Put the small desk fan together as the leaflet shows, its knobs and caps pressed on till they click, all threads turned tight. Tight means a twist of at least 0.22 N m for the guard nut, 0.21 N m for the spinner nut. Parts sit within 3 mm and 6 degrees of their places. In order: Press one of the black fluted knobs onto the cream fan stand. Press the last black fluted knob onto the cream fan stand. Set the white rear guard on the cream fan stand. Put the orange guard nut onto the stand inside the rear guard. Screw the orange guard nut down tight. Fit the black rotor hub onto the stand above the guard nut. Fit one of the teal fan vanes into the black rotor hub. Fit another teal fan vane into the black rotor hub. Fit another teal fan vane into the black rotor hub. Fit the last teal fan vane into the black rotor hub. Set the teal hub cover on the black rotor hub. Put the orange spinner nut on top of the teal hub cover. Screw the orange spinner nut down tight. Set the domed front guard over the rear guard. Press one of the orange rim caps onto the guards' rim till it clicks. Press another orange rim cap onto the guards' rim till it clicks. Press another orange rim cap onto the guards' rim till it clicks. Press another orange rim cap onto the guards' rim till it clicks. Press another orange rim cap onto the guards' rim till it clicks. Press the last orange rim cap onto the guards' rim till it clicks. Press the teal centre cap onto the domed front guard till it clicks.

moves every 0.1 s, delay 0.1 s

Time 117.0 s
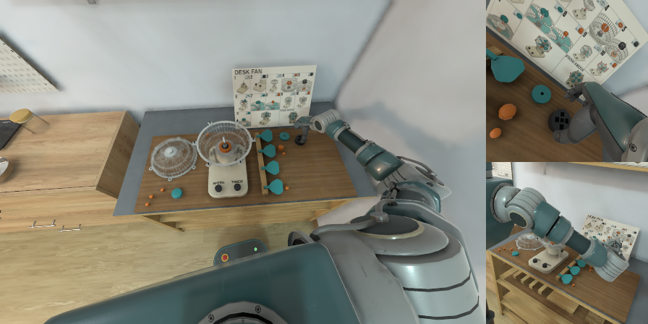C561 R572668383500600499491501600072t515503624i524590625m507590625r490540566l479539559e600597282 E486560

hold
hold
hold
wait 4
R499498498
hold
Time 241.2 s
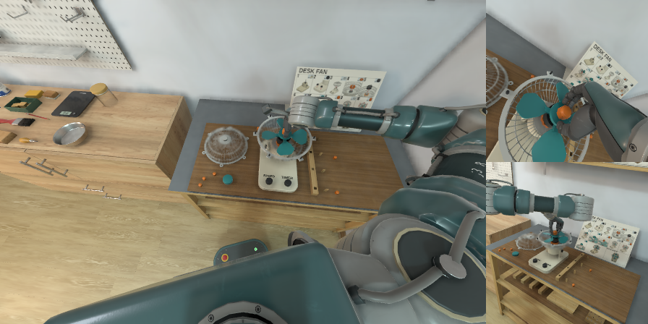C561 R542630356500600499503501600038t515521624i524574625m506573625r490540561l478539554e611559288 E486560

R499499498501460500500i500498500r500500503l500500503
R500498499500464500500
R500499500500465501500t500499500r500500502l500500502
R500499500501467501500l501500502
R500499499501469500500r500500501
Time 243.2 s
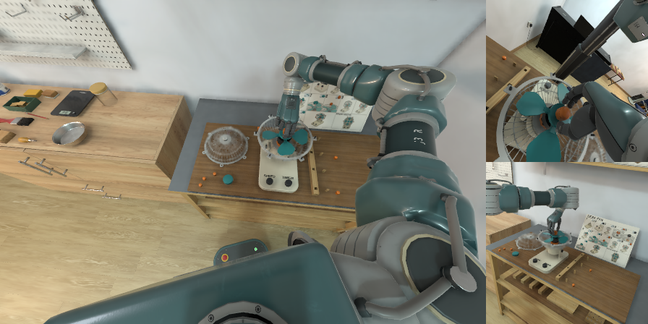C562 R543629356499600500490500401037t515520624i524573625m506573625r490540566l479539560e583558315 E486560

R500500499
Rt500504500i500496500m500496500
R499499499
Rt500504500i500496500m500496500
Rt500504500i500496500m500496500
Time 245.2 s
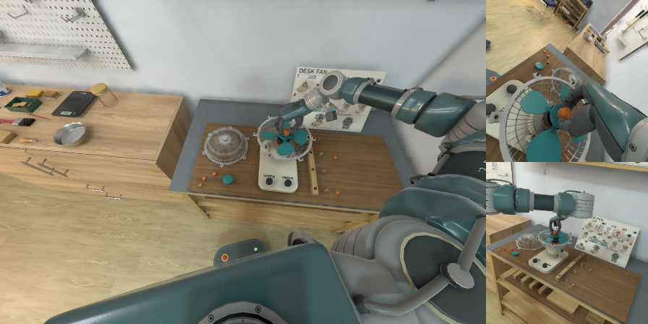C561 R542630356500600499403501523020t515528624i524561625m506565626r490540560l479540554e611557288 E486560

R501500499501535500500r500501497l500500498
R501500499501533500500
R500500498501532500500
R500500498501532500500r499501499l500501499
R501500498500533500500
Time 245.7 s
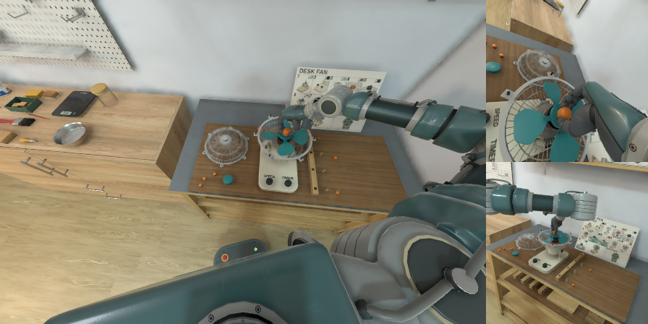C561 R542630356500600500435500576020t516528624i524561625m506565626r490541557l479540552e614556283 E486560

R501500498500535499500
R500500498500536499500t500513496m500488495r500502499l500501499
R500500498501541499500e490502518
R501500498501548499500
R501500498500553499500
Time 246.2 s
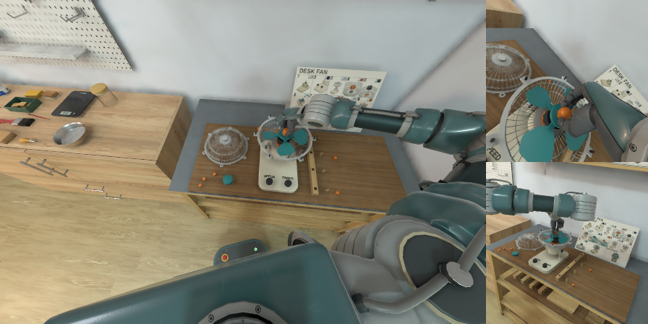C562 R542630356499600500498500600020t516528624i524562625m507565626r490543556l478542551e610558290 E486560

R500500498500555499500e470506539
R500500497500556499500
R500500497500556499500
R500499496499541499500e472506525
R499499496499519498500
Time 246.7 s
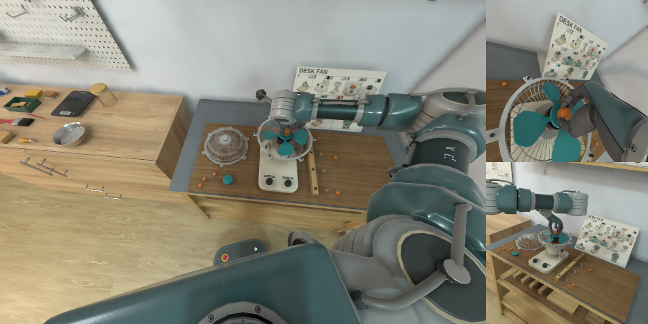C562 R542630356499600501583500556020t516528624i524561625m507565626r490543556l478542551e594562307 E486560

hold
hold
R499499496t499510498i498494498m499492497
R499498496t499503499i499498499m500498499
R499499496t500499500i500501500m500501500
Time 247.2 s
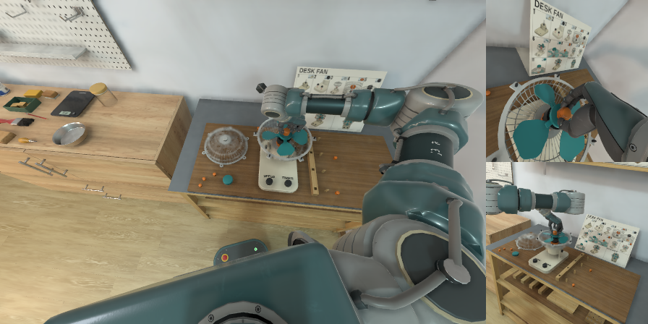C562 R542630356500600501588500548021t517528624i524562625m507565626r490543556l478542551e592561308 E486560

R499499496500496500500t500499500i500501500m500501500
R499500497500477500500t500498500i500501500m500501500
R500500498499456500500t500497500i500501500m500502500
R500499498499446499500t499493500i500507499m500507499r500499502l500499501
R499499498500444499500i499509499m500506499r500498504l500498504e534490462
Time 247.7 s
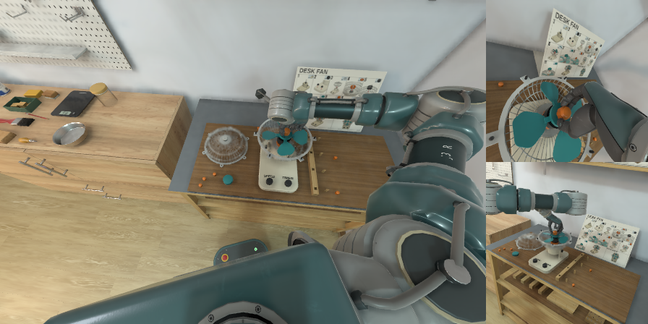C561 R543630356500600499560501580027t517525624i525566626m507568626r490543556l478542551e602560299 E486560

R498500498500443500500t499497500i499509499r500497505l501497504
R498499498500445500500i499504500r500499506l501499505
R499499499501452500500i500500501e518493473
R499498499501459501500m499500500r500500504l500500503
R499499499501463501500i500498500l500499502
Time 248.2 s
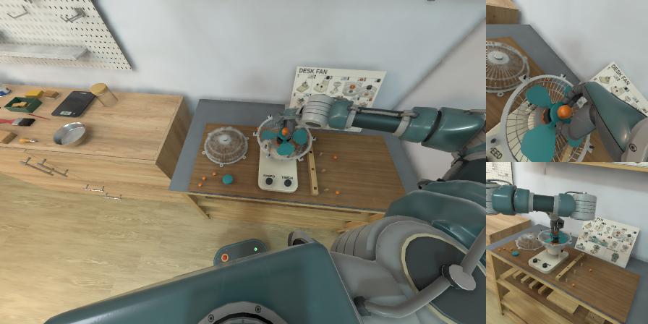C561 R542631356501600499464501593038t516521624i524574626m507573625r490541564l479540557e613556284 E486560

R500499499501465500500t499500501r500500502l500500502
R500499500501468500500r500500501
R500499500500469500500r500500501
R499499499500468500500
R499499498500466500500e494500512
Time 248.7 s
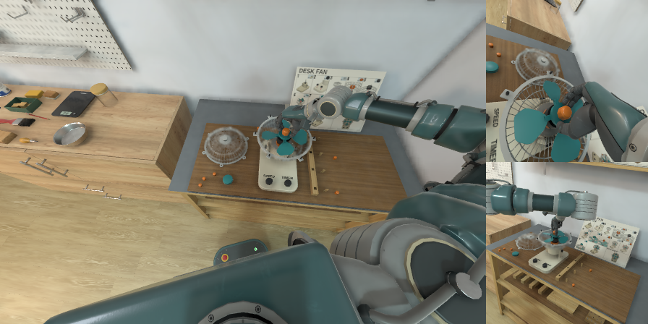C561 R542630356501600500421501561037t515521625i524572625m506573625r490541566l478539559e613556285 E486560

R499499498500465500500
R499498499500462500500
R498499498500455500500e481503528
R498499499500448500500
R499499499500445500500
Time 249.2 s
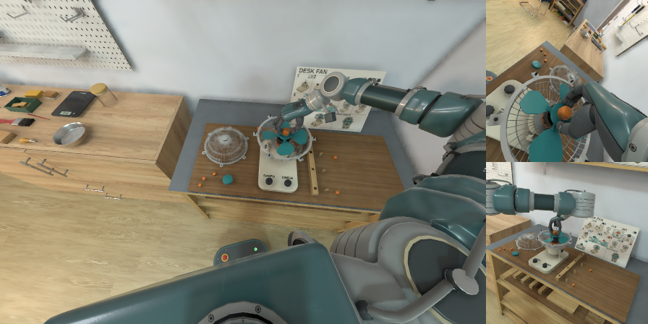C561 R542630356501600500400501492037t515521625i524572625m506573625r490541566l478540559e604556297 E486560

R499500498499444499500e463505539
R499499498499444499500
R499498499499444499500e461502531
R500499498500444498500
R500499498500451498500e469497521
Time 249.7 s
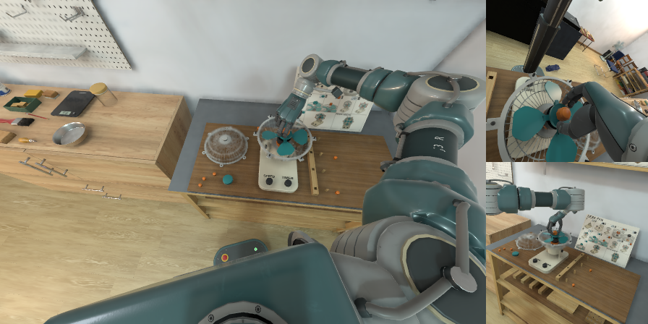C562 R542630356499600500456500410037t515521625i524572625m506573625r490541566l478540559e586558313 E486560

R500499499500472498500
R500499499500491499500
hold
hold
hold
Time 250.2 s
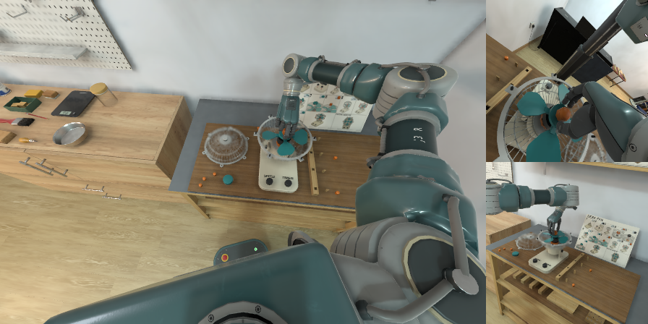C562 R543630356499600500489500401037t515521625i524572625m506573625r490541566l478540559e582557316 E486560

Rt500502499
R499499499t500506499i500496500m500496500
Rt500506500
Rt500504500i500496500m500496500
Rt500498500i500496500m500496500
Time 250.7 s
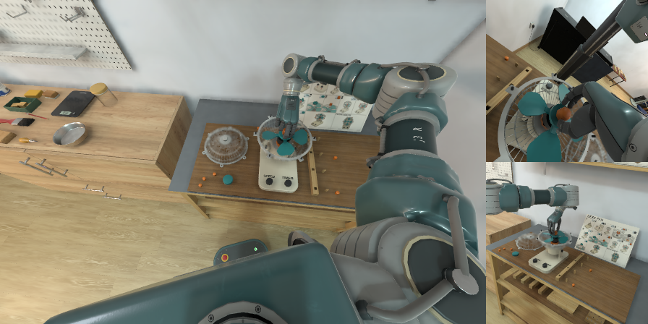C562 R543630356500600500489500401029t515525624i524569625m506570625r490541566l478540559e582557316 E486560

Ri500496500m500496500
R499500498i500496500m500496500
R499500498500503500500i500496500m500496500
R499500498500522500500i500496500m500496500
R500500498501544500500i500495500m500496500e523501486
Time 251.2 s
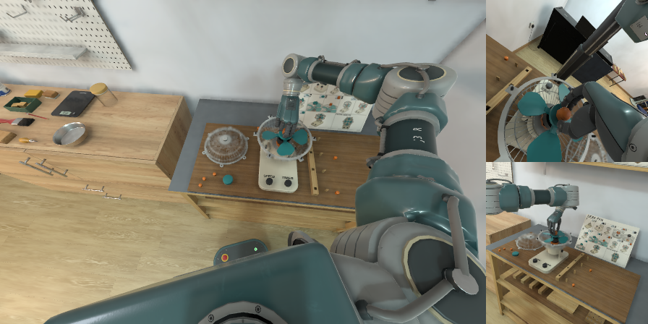C562 R542630356500600500484500401026t515523624i524564625m506564625r490541566l478540559e584558315 E486560

R501500498501554500500t500501500i500499500m501500500
R500499499501555500500t501506499i499498499m500498499r500500499
R499499500501556501500t501512498i499496498m500495497r500500497l501500498
R499499500501556501500t501517496i499493497m499491496e536497464
R500499500501556501500i499493498r500500497l501500497
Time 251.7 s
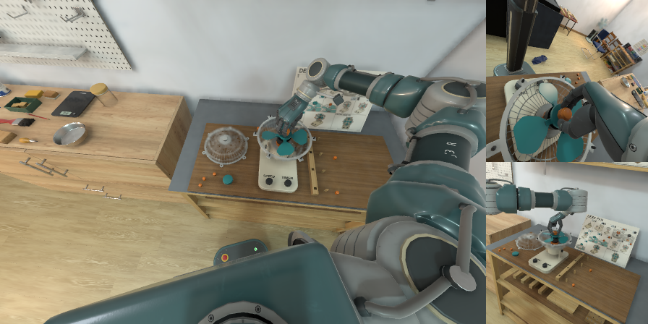C561 R542631356501600500409501459021t515527624i524562625m506565625r490541564l479540558e602557299 E486560

R500499500501554501500i498492498m500489497r500500497
R500499500501548501500l500500498
R500499500501541500500m500489496r500500497l500500498e515494478
R501500499501536500500l500500498
R501500499502534500500
